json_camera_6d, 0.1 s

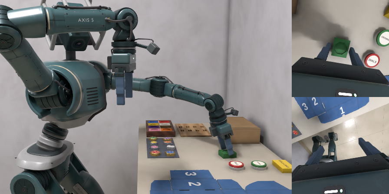R -58 -1 833, 1 99 16, -12 16 -98, 110. L 337 218 1242, 31 93 20, 18 15 -97, 59. Base. Camera 1246, -1 -99 -16
{"right": {"position": [-0.058, -0.001, 0.833], "rotation": [0.993, 0.013, -0.118, -0.119, 0.159, -0.980], "gripper": 0.110}, "left": {"position": [0.337, 0.218, 1.242], "rotation": [0.935, -0.333, 0.122, 0.181, 0.152, -0.972], "gripper": 0.059}, "base": [0.000, 0.000, 0.000]}

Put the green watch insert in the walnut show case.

{"right": {"position": [-0.058, -0.001, 0.833], "rotation": [0.993, 0.013, -0.118, -0.119, 0.159, -0.980], "gripper": 0.110}, "left": {"position": [0.337, 0.218, 1.242], "rotation": [0.936, -0.332, 0.114, 0.172, 0.153, -0.973], "gripper": 0.046}, "base": [0.000, 0.000, 0.000]}
